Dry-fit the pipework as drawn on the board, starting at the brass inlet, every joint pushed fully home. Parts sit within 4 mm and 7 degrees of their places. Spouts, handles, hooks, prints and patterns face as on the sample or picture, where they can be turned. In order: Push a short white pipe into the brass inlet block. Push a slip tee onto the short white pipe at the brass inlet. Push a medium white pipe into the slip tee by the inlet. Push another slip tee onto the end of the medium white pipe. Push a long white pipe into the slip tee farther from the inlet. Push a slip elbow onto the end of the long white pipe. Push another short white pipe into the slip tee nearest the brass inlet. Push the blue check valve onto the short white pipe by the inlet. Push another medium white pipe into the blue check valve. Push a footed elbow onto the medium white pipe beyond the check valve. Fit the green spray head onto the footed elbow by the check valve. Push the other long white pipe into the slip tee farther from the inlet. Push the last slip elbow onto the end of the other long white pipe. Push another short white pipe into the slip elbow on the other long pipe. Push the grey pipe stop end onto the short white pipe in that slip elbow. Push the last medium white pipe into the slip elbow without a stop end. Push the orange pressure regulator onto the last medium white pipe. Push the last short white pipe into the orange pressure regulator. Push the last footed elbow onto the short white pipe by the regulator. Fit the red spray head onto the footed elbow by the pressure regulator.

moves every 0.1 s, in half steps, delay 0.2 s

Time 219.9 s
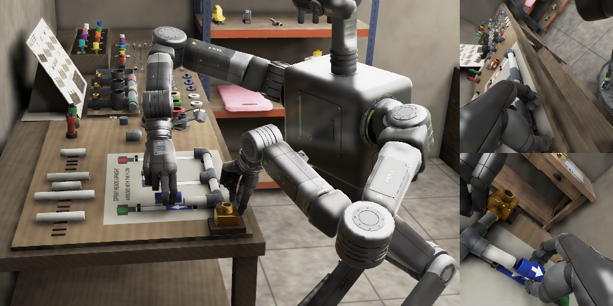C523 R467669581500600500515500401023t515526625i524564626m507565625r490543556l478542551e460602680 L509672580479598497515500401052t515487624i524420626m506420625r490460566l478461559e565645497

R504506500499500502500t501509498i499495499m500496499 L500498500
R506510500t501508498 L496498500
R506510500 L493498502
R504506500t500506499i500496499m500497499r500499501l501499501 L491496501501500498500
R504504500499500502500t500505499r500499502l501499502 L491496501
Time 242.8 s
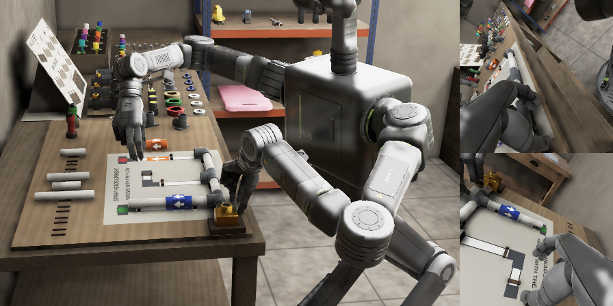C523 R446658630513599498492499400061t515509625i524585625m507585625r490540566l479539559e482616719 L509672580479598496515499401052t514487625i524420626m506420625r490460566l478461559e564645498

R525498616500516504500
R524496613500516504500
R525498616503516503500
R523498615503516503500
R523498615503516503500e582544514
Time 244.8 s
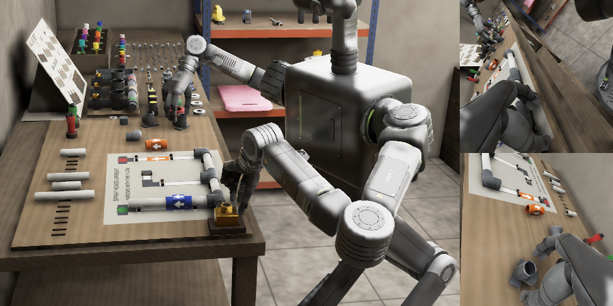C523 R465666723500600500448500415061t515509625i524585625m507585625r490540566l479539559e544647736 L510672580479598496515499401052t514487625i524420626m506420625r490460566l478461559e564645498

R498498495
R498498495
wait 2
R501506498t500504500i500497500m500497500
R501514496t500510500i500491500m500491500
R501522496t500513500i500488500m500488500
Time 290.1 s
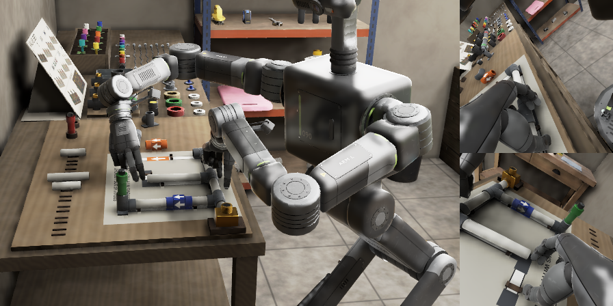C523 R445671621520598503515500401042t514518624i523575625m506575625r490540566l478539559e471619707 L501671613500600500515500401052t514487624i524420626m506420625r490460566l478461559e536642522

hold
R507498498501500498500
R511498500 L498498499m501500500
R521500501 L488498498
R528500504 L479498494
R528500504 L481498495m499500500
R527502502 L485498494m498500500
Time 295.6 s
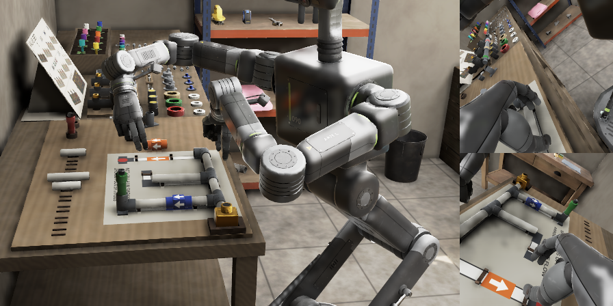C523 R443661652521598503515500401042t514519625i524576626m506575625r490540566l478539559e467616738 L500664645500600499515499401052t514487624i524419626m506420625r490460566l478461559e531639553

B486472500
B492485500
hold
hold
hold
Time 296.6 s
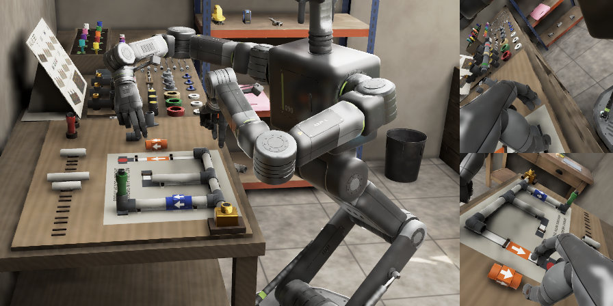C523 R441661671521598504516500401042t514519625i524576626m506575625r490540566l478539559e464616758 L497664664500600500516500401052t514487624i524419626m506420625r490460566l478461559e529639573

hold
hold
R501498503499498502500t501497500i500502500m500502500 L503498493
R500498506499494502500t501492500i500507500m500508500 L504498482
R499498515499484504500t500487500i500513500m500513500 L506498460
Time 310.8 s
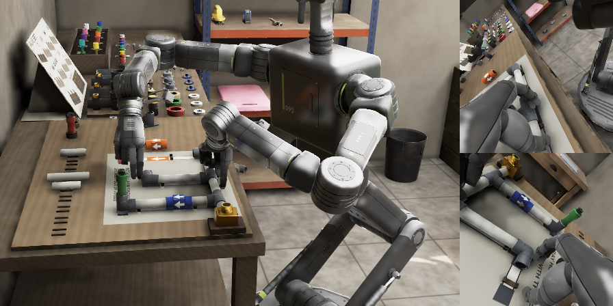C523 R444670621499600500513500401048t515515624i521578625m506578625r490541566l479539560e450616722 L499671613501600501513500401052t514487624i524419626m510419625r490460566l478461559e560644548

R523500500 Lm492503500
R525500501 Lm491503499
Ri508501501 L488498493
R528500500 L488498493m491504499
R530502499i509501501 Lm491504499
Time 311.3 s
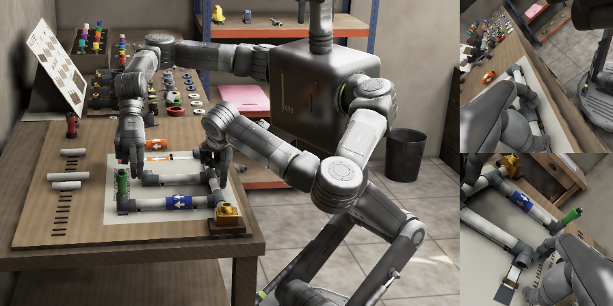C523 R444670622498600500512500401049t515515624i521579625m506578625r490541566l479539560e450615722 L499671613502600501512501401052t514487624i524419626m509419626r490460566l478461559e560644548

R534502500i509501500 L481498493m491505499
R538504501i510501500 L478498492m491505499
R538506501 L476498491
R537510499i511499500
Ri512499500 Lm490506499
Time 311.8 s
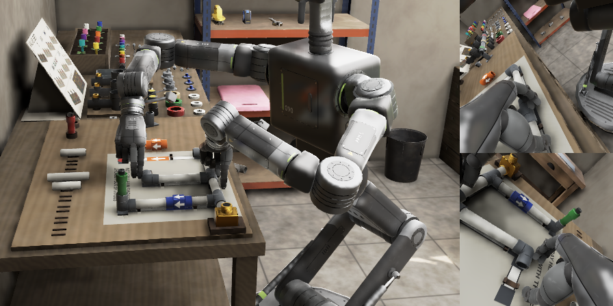C523 R444669622497600499511499401049t515515624i520579625m506578625r490541566l479539560e450615723 L499671613503600501511501401052t514487624i524419626m508419625r490460566l478461559e560644548

R533510497i513498500 L479498492
R522510498 L492500493m490507499
R508510496i513497499 L506500496
R495506496i513497499 L517500496m491508499
R491504497 L522500498m493508499
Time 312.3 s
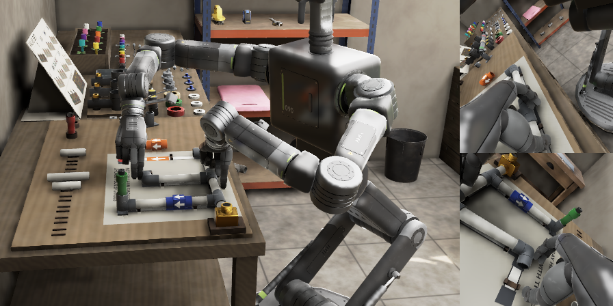C523 R444670621498600499510499401049t515515624i521580626m506578625r490541566l479539560e450615722 L500671613502600501511501401053t514487624i524419626m506418625r490460566l478461559e560644548

R493502497i506499500 L518500498m497507499
R497500497i502500500 L512498502m500503500
Ri499501501 Lm503499501
Ri498502501 Lm506495501
Ri497502501 Lm507494501
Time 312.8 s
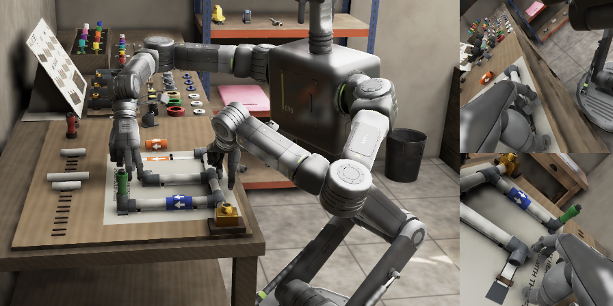C523 R441671620500600500514500401047t515515624i533576625m506578625r490541566l479539560e449617720 L504671613500600500515500401049t514487624i524419626m498426624r490460566l478461559e565645546

Ri497501500
R500496500t500498500i495502500m500502501 Lm503498500
R499490502t500497500i495504500m500504501
R493484506i495503500m500503500
R479474518
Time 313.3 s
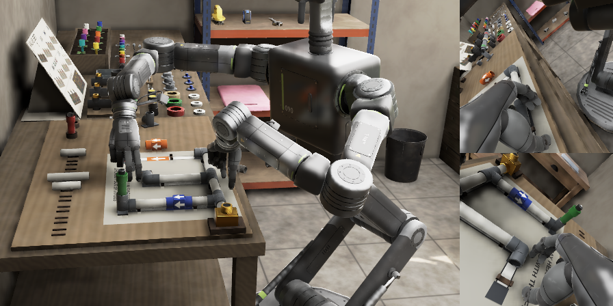C523 R441671620500600500515500401049t515515624i528578626m506579625r490541566l479539560e449617720 L504671613500600500516500401052t514487624i524419626m506420625r490460566l478461559e565644546

R458470531e503490520
R435472548e505492527
R419480562e505500527
R409486566e504508523
R406494569e504510517
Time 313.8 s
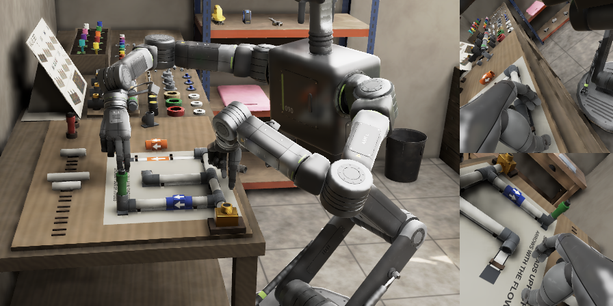C523 R432666626500600500515500401054t515512624i523581626m506582625r490541566l479539560e450616724 L504671613500600500516500401052t514487624i524419626m506420625r490460566l478461559e565644546

R403498571e500510504
R403498571e500508496
R408500568e497508484
R412500563499502502500e493506472
R426506556e495506468
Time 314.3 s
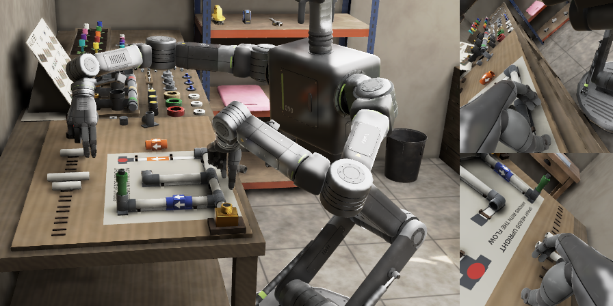C523 R408664645501600500515500401054t515512624i523581626m506582625r490541566l479539560e450618727 L504671613500600500516500401052t514487624i524419626m506420625r490460566l478461559e565645546

R443508545
R464508527
R480506514
hold
hold
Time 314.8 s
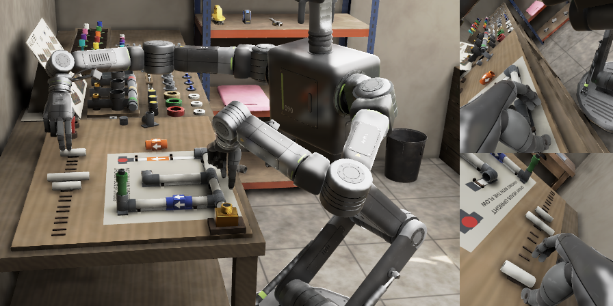C523 R390666658500600499514499401054t515512624i523581626m506582625r490541566l479539560e449619720 L504671613500600500516500401052t514487624i524419626m506420625r490460566l478461559e565644546

hold
hold
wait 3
R504504500t500506500i500495500m500495500
R505512498502498501500t500512500i500489500m500489500
R504522500t500512500i500488500m500488500
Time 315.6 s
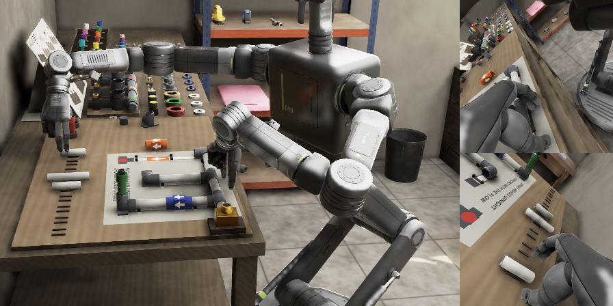C523 R388667658500600499514499401054t515512624i523581626m506582625r490541566l479539560e449620718 L504671613500600500516500401052t514487624i524419626m506420625r490460566l478461559e565644546

R503524499t500511500i500487500m500488500
R503520499t500510500i500494500m500489500 L503492499
R504512500t500505500i500494500m500495500 L500484500500498500500
R504504500t500504500i500496500m500496500 L492470499501492496500
Rt501508497i500495498m500496498r500500499 L481460495501484492500
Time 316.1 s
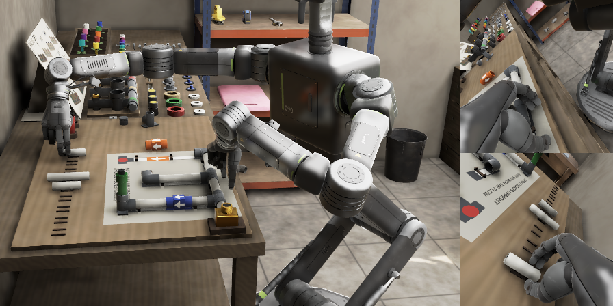C523 R389672658500600500515500401024t515527625i523566626m506565625r490541566l479539560e449622718 L504671613500600500516500401052t514487624i524419626m506420625r490460566l478461559e565644546

Rt503527489i498486495m499487494r500500497l500500498 L467460492503472486500
R502498501t506541478i497479491m499480489l501500497 L455468490506464483500
Rt505538481i497480492m499481491r500500497 L447480487507458481500
Ri497479491m498480490r500500497l501501497 L444488485509456482500
Rt504535483i497481492m496481491 L444496485511454483500e480490508
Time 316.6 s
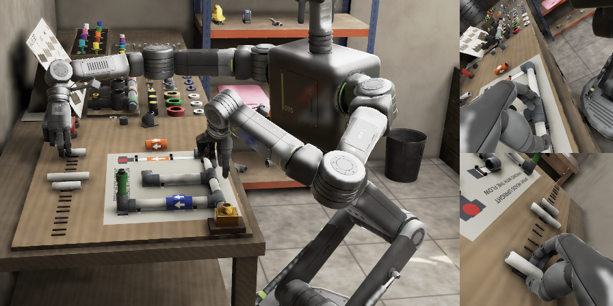C523 R389674658500600500515500401015t515533623i524562625m507562624r490541564l479539558e449623718 L497663612509600503533500406052t514487624i524419626m506420625r490460566l478461559e560640547

Rt503530487i497484494m497484493r500500497l500500498 L445498486513456483500e483492506
R504490500t503524491i497488496m497487495r499500497l500500498 L446498484514456484500
R504480500500502500500t503519493i497491497m498490496l500500498 L446500484516454485500
R512466496500508500500t502515496i498492498m499492497r500501497l500501498 L446500484516454485500
R522456491500516500500t501512496i499493498m500493497l500501498 L446500484518454487500
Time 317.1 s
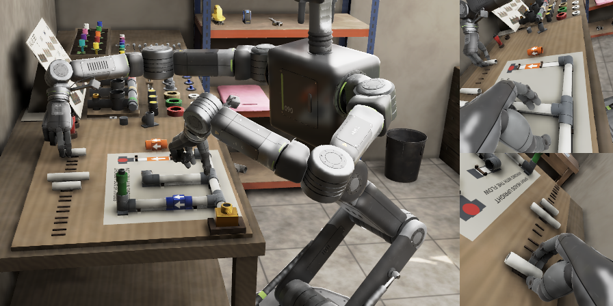C523 R389673658500600500515500401015t515532624i524562625m507562625r490540560l479540554e449623718 L483661609521596520567500426052t514487624i524419626m506420625r490460566l478461559e554638549

R541462488502528501500r500501498e510474564 L448502485519456490500
R556472482500538500500r499501499l500501499 L450506486520456492500
R565482480500546500500t501517494i499491497m500491496l500501499 L452514484520456492500
R569488476499550502500t502524491i498488496m499488495r500502499 L456524486519460494500
R569494475499550502500t503528489i498486495m499486494 L470538489514472497500
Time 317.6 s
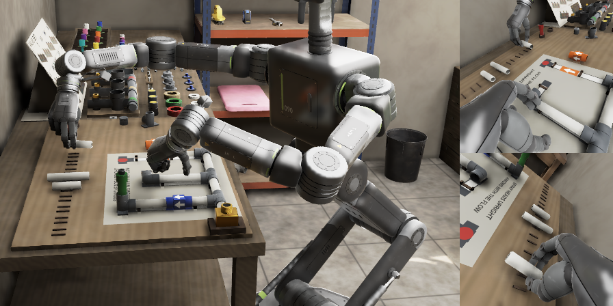C523 R396665656500600501496501400016t515531624i523562625m506562625r490541557l478541552e451617731 L468662606520588544591500459052t514487624i524419626m506420625r490460566l478461559e552640551

R571498475498548499500 L483548494507484498500
R572498473498550499500t503529489i498485495 L494538498
R571496475500550500500t503527489i498486495e504476506 L500522500499498502500
R569496476500550500500t502524491i499488496m500488495e499476491 L503508499e503498499
R567498476501550498500t501520493i499490497m500490496 L504502500
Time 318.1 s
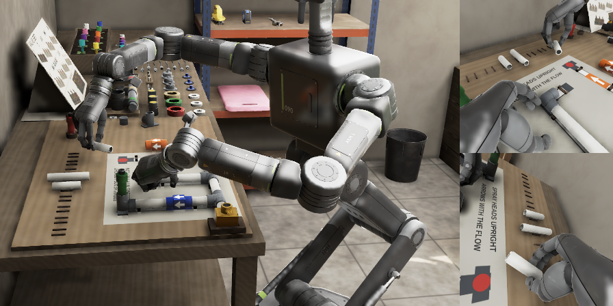C523 R413664650499600501454500411015t515532624i523562625m506561625r490543556l478542551e455613742 L460671604512582556598500480052t514487624i524419626m506420625r490460566l478461559e553646553

R567496474500552500500t501517494i499491497m500491496
R569500475502552501500t501514496i499493498m499493497
R567498476500550500500t500511497i499494498m499494497
R565498475500550500500
R564502477500550500500t501511497i499495498m500494498e485484426
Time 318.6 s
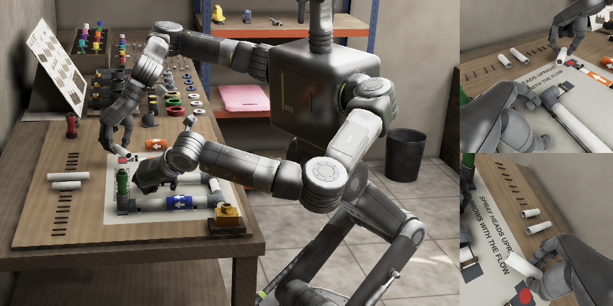C523 R430664644499600502420500440015t515531624i524562625m507562625r490543556l478542551e454608737 L460673604511582556598500480052t514487624i524419626m506420625r490460566l478461559e553646553

R563506479502546501500t501515496i499494498m500493498e488484417
R553514484503538499500t502518494i499492498m499492497e492494424
R542518486501530498500t502519494m499491496e494500440
R522520493500518500500t502517494
R510514497t501516495
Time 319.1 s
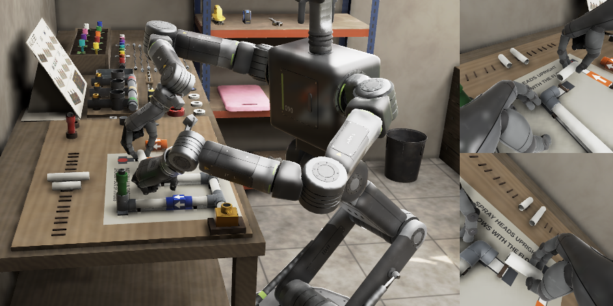C523 R445666638499600503403500477016t515531624i523562625m506562625r490543556l478542551e450605719 L460672604511582556598500480052t514487624i524419626m506420625r490460566l478461559e553646553

R504508501t501515496i499493498m500492497
R502502501t501514496m500493497
Rt501513496
Rt501512496i499494498m499494497
Rt501511497i499495498m499494498
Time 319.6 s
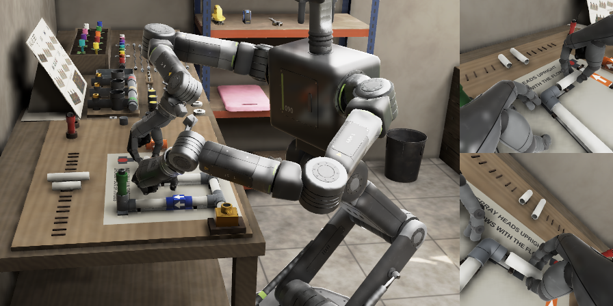C523 R448670637499600503401500485016t515531624i524562626m506562625r490543556l478542551e450606714 L460672604511582556598500480052t514487624i524419626m506420625r490460566l478461559e553646553

R502502501498500499500m500495498
R501508498t501516495i499493498m500493497 L501498503
R501510498496500499500t502519494i499491497m500491496
R501508498t502520493 L500500504
R500504500 L502500505501500498500
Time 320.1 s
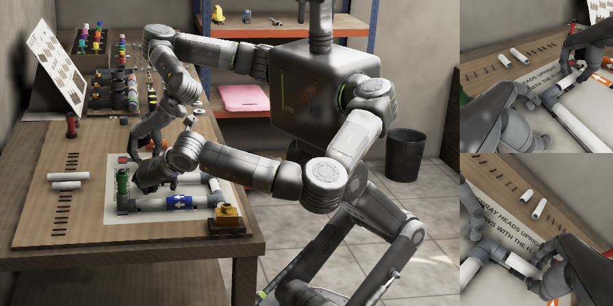C523 R448671637500600502401500485016t515531624i523562625m506562625r490543556l478542551e450607714 L460672604511582556598500480052t514487624i524419626m506420625r490460566l478461559e553646553

R500502500497500501500t501519494
R503500497 L503498503
R505498493
R503498491 L502500505
R503498491500502500500t502517494i499492497 L504500508
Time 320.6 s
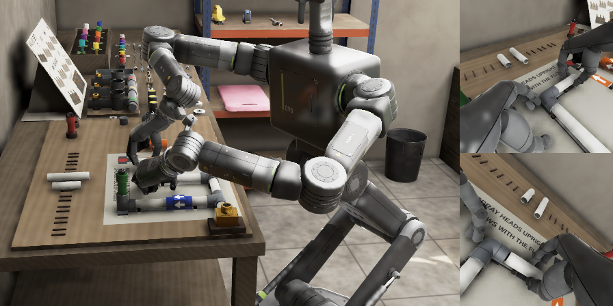C523 R448672636500600500401500485015t515531624i524561625m507562625r490543556l478542551e450609715 L460673605512582556598500480052t514487624i524419626m506420625r490460566l478461559e553646553

R504498489500504500500t503517495i499493498 L503500510
R505496487 L505500510i501500500
R505496487t504518494i499493498
R504496489 L505500508i502498500
R504496495t505517495 L503500503i503497500
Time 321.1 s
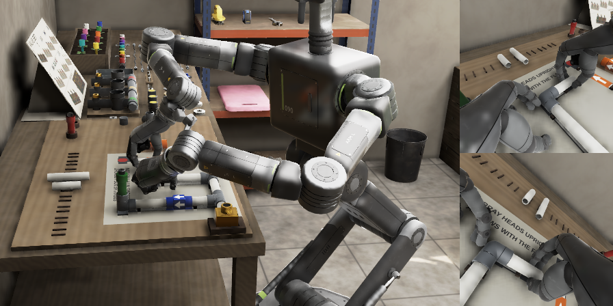C523 R448672634500600501401500487016t513531624i523561625m507562625r490543556l478542551e450609712 L460673605511582556598500481050t514487624i522422625m506420625r490460566l478461559e553646553

R504496501 L503498497
Lm499499501
R504498500500498500500t505516495i499494498 Li503497501
R503498499 Li502497501
L502500501
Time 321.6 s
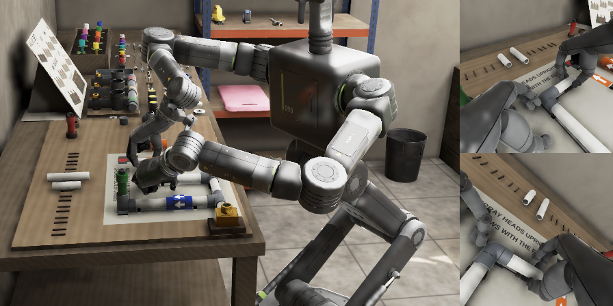C523 R448672634500600500401500486016t514531624i524561625m507562625r490543556l478542551e450609712 L460673604512582556598500480051t514487624i524421625m507420625r490460566l478461559e553646553

Rt503512497i499495499m499494498
Rt501504499i500498499m500498499 Li501497500
Rt500499500i500501500m500501500 L501500503500500500500m499500500
Rt500499500i500501500
Rt500499500i500502500m500502500 Li501496500m500500499
Rt500498500i500503500m500502500
Rt501495500i500506500m500506500r500499501l500499501 Li500497500
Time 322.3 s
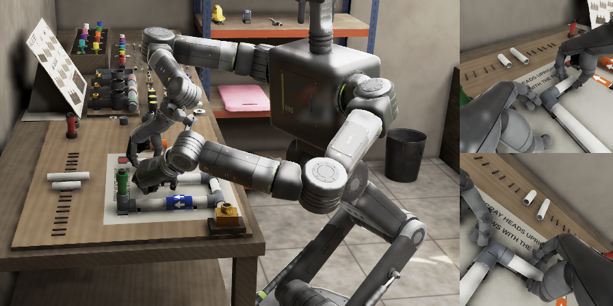C523 R448672634500600500401500486019t513529624i523563625m507563625r490543556l478542551e450609712 L460672604511582556598500480051t514487624i525420625m506420626r490460566l478461559e553646553

Rt501490500i500511500m500511500r500499502l500500503
Rr500498506l500499503 Li499500500
Rt501494500r500499504l501498506 Li499501500
Rt501498500r500497504 Li499502500m499500501
Ri500501500r500498504l500500503
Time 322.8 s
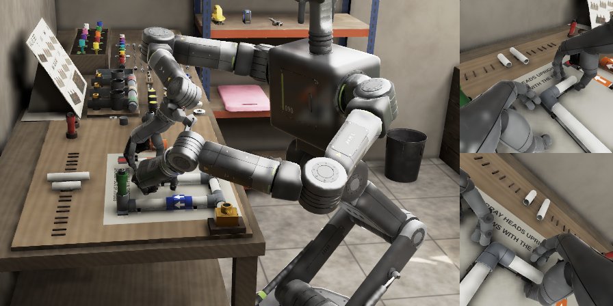C523 R448672634500600500401500486040t514519624i524574625m507574625r490541560l478541554e450609711 L460673604511582556598500480053t514487624i524417625m506420625r490460566l478461559e553646553

Rl500500502 Li500502500
L502494501i500501500
Rr500501501 L502490501500498500500
R502494501r500501501l501500501 L504482501500494500500
R504488501r500501501 L505478504497488501500m501500500
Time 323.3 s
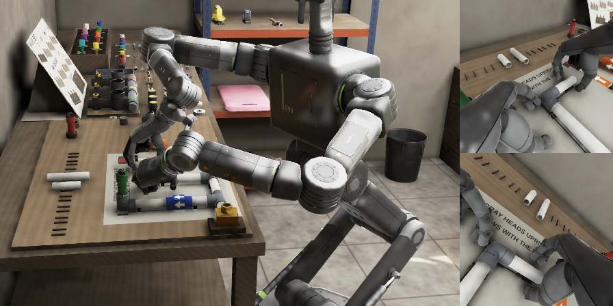C523 R448672634500600500401500486042t515518624i524575625m507575625r490539564l478539559e450609711 L460672605512582556598500480052t514487624i524420625m506420626r490460566l478461559e553646553

R504478506498500499500 L508482507491478501500
R508472512494500500500 L510490508487470500500
R514474525485500499500 L509494510487466500500
R521484536480500497500e506502560 L507498509489466500500
R523494543478500496500e508510571 L505504508491474501500
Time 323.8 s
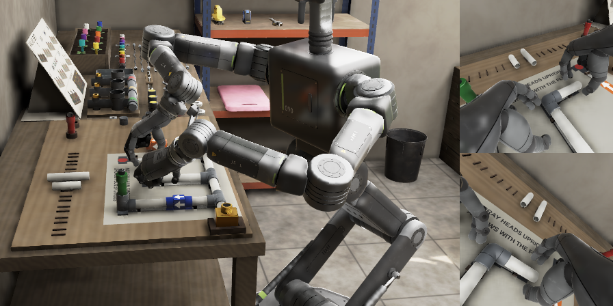C523 R449668635500600497401500486042t515518624i524575625m507575625r490540566l479540560e450608714 L461669605502585552600499498052t514487624i524420625m506420626r490460566l478461559e556643550

R523502543480498497500e510518570 L504512506494484500500
R519514530484498496500e508520554 L503514503498492499500e502498501
R513526518490500498500e505518527 L502512501
R506522507 L501504498
R503514503
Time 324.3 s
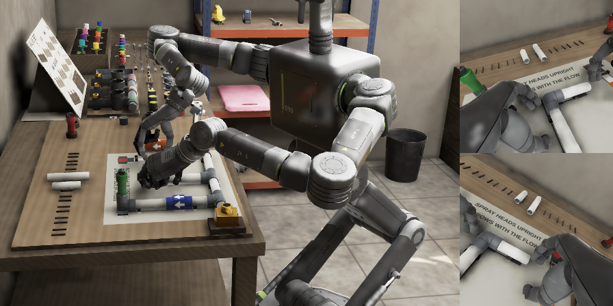C523 R454669644503598481401500485042t515518624i524575625m507575625r490540566l479540560e452610730 L461672607493588547599500515052t514487624i524420625m506420626r490460566l478461559e557642549

R503502499
hold
R502498501
hold
hold
R503500499 L502500505
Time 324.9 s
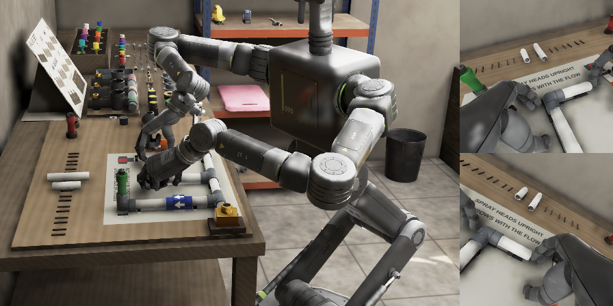C523 R454672644503598480401500485042t515518624i524575625m507575625r490540566l479540560e452612731 L461672607493588547599500515052t514487624i524420625m506420626r490460566l478461559e557642549

R502500494 L500500513497500501500
R504502484 L500500523
R507500477 L498498527
R506498479498498499500 L501498526
R507498481 L502500524
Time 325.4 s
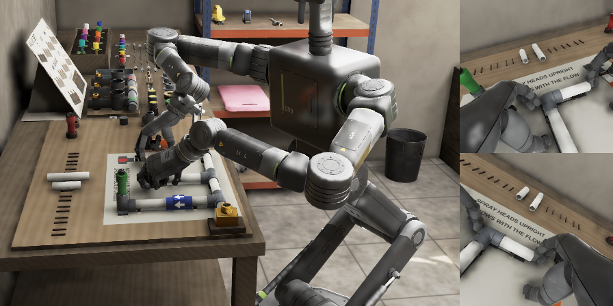C523 R454673643503598480401500486042t515518624i522575625m507575625r490540566l479540560e451613730 L461672609492589545599500516051t514487624i522421625m506420626r490460566l478461559e556642549

R506498483i504500501 Li504498501
R507498481 Li505498501
R507498481i505499501 L502502522i506497501
R508498479i506499500 Li507497501
R508498479
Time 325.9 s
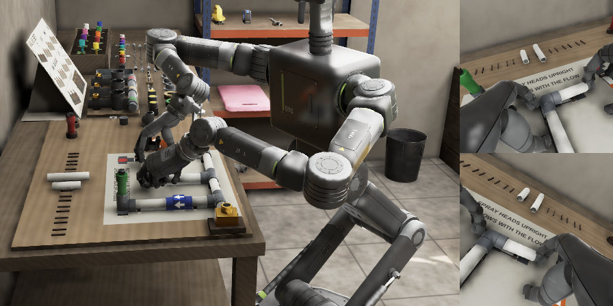C523 R454673641503598480401500487043t515518624i520576626m507575625r490540566l479540560e451613727 L460672609491589545598501518051t514487624i519422625m506420626r490460566l478461559e555642550

R508498478i507499500 L504500525i508496501
R508498478 L504500525i509496501
R508498478i508499500 Li509496500
R508498479 L504500525i510497500
R508498479
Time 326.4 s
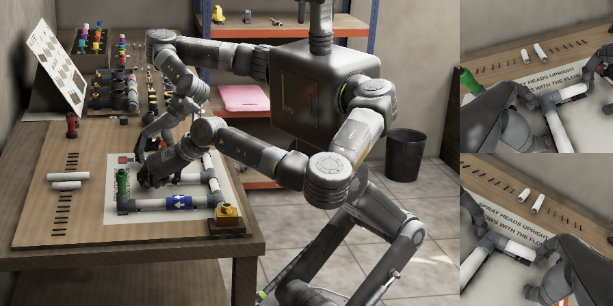C523 R454673639502598480401500488042t515518624i521575625m507575625r490540566l479540560e450613725 L461672609491589544598500519051t514487624i520421625m506420626r490460566l478461559e555642550

R510498478i507501501 Li510497501
R510498478i508501501
R510500480 L504498525i510500500
R510498480 Li509504500
R511498476i507502500 L504500529i508505500
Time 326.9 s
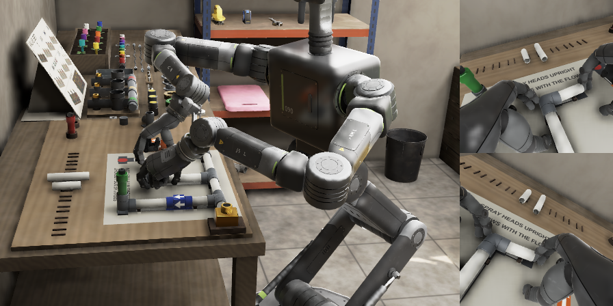C523 R454673638503598480401500488041t515518624i523574625m507575625r490540566l479540560e450613724 L460672609491589544598500519055t514487624i523414626m506420626r490460566l478461559e555642550

R510500472 L505500534i507506500
L505502534i507507500
R512500474i508503501 L507506533i507508500
Li507508501
R510500478i509504501 L508506531i506509501
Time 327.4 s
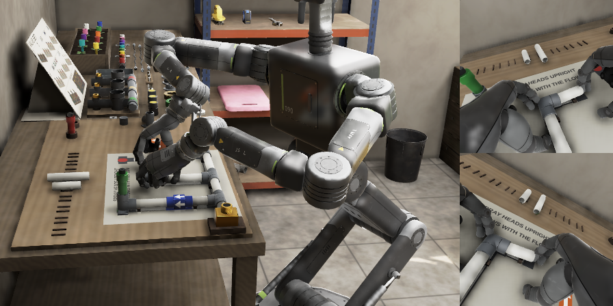C523 R454673637502598480401500489041t515518624i523573625m507575625r490540566l479540560e450613722 L460672609490589544598501520054t514487624i524415625m506420626r490460566l478461559e555642550

R511500489 L510504519i506510501
R507500503i509505501 L513506505i506510500
R505498515 L515504493i505512500
R503496520 L514502484
R502494518i504503500e507494528 L512498485i500515499
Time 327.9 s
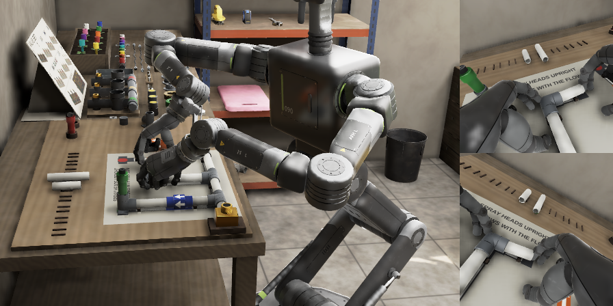C523 R454673639503598479401500488042t515518624i527575625m507575625r490540566l479540560e450613724 L461673608491589545598501518054t514487624i528415626m506420626r490460566l478461559e556643549

R501494513i501501500e505492515 L508498490i497516499
Ri496498500
Ri494497500 L504500500i496508499
R500496500i494497499 Li496500499
Ri496499499 Li497492500
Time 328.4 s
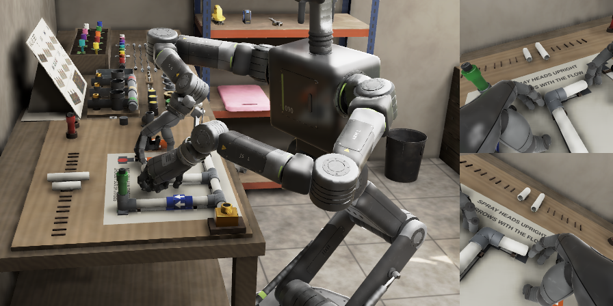C523 R454673642504598479401500485043t515518624i530577626m507575625r490540566l479540560e451613730 L462673605493589546599500515048t514487624i529428625m507419625r490460566l478461559e558642548

Ri497500500 Li497491501
hold
R502500501
R501500503
hold
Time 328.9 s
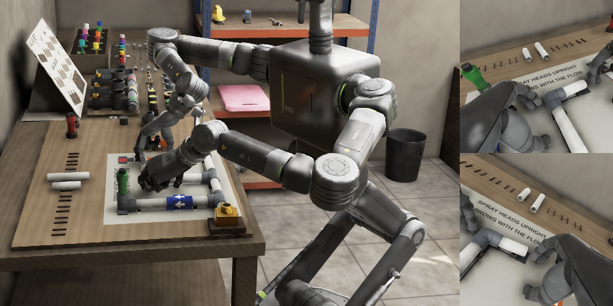C523 R454672642504598479401500485042t515518624i524576626m507575625r490540566l479540560e451613730 L462672605493589546599500515052t515487624i524420626m507420626r490460566l478461559e558642548

R502498501
hold
L502498501
R502494501t500494500i500505500m500506500
R502488501t500491500i500509500m500510500
R500472504502500501500
R497454514506500502500t500495500
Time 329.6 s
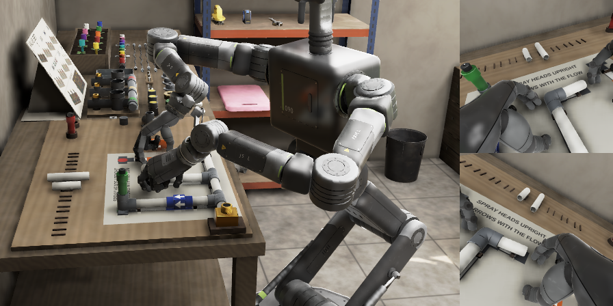C523 R454672642504598479401500485048t515516624i523578626m507578625r490540566l479540560e451613730 L462672605493589546599500515052t515487624i524420626m507420626r490460566l478461559e558642548

R488448532514498503500
R477458556524496505500
R470472574532494506500e517476547
R467484584536492507500
R466492586536492507500
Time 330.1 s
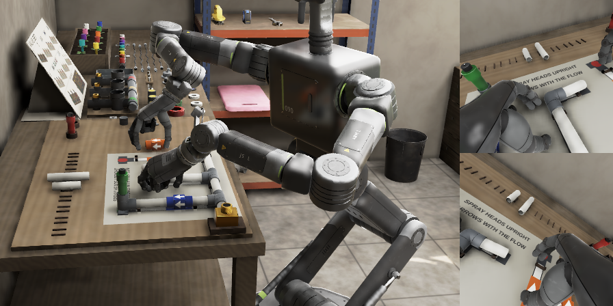C523 R450663651501600491401500483061t515509624i523584626m507585625r490540566l479540560e453608735 L462672605493588546599500515052t515487624i524420626m507420626r490460566l478461559e558642548

R465496587538494508500
R465498587537494510500
R466498586537492510500
R466500586537492510500e522504538
R465500587536492511500e524504539
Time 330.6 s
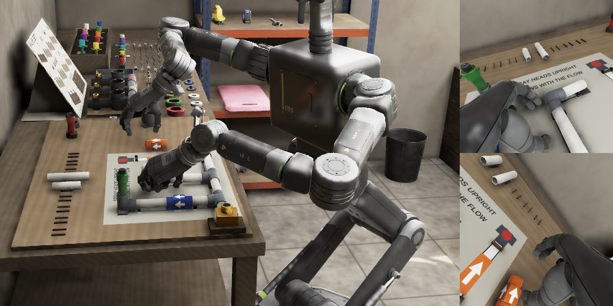C523 R440661675494597523403500477061t515509624i523584626m507585625r490540566l479540560e459607747 L462673605493589546599500515052t515487624i524420626m507420626r490460566l478461559e558642548

R465500587536494511500
R467500588536494511500
R468502586536492511500
R468502586536492511500
R468504586536492513500
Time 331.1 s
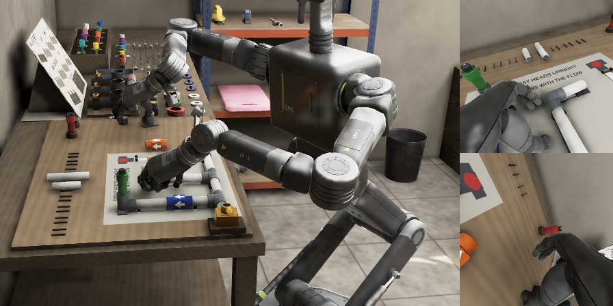C523 R430661699484584552405500470061t515509624i523584626m507585625r490540566l479540560e465610759 L462672605493589546599500515052t515487624i524420626m507420626r490460566l478461559e558642548

R469506584533494514500
R472512575529494513500
R477516562526494510500
R486518544519496507500
R493516523511498504500
